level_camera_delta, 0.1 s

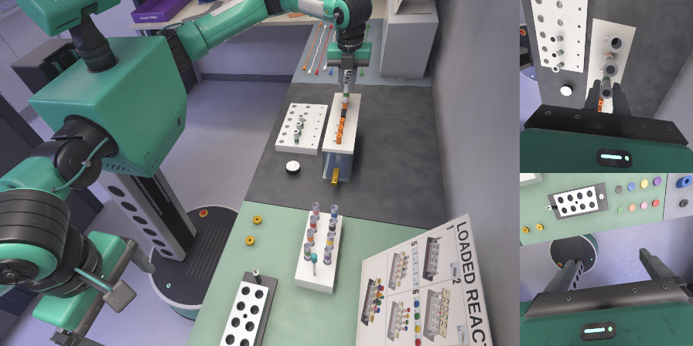R -268 427 149, 0 100 0, -28 0 -96, 110. L 183 511 777, 0 100 0, 96 0 -29, 21. Base. Camera 748, -11 74 67, 99 15 0

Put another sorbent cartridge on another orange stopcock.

R500500500500500500500 L500507500500500500479 B500500500
